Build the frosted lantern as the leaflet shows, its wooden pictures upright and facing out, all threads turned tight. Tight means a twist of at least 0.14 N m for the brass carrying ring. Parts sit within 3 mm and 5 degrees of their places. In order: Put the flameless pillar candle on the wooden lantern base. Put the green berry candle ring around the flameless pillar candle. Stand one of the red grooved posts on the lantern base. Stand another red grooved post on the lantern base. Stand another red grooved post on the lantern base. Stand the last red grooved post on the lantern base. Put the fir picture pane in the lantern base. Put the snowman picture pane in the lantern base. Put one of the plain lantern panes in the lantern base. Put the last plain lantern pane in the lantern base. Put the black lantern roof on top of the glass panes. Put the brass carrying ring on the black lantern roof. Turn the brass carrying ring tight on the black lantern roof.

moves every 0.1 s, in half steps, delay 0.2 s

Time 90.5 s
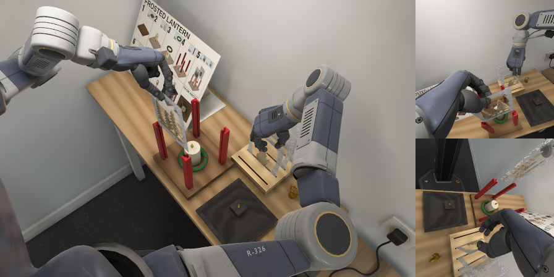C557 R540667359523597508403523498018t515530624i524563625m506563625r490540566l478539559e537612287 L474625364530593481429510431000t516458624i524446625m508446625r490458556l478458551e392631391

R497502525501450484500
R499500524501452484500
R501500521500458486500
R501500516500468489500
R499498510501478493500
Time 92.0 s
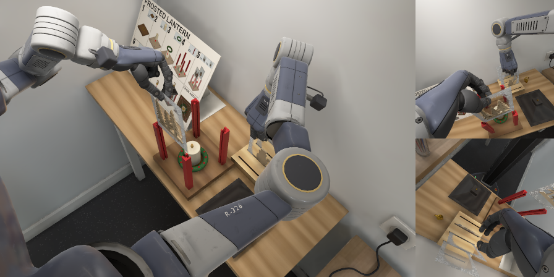C557 R541667370532591525427541445018t515530624i524563625m506563625r490540566l478539559e530607300 L474625364530593481429510431000t516458624i524446625m508446625r490458556l478458551e392631391

R499500496
hold
Lt503481492r500499499
L497500497501504501500
L496502496503506503500
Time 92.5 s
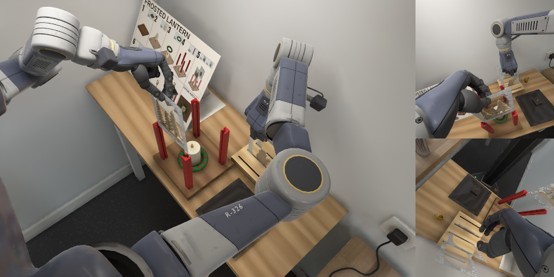C557 R541667369532591525427541445018t515530624i524563625m506563625r490540566l478539559e530607300 L474625364530593481429509431000t516458624i524446625m508446625r490458556l478458551e392631391

L496504496503506503500
L496504496504508501500
hold
hold
L499498496
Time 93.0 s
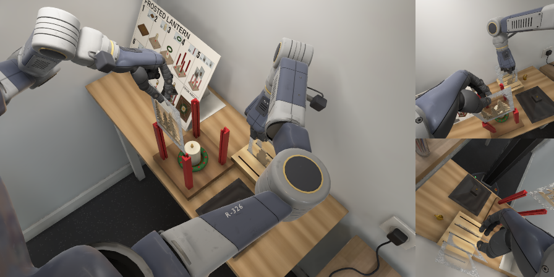C557 R541667369532591525427541445018t515530624i524563625m506563625r490540566l478539559e530607300 L473627363528594482424510435000t516458624i524446625m508446625r490457556l478458551e391632391

hold
hold
L497502497
L496504496
L499508496501502501500
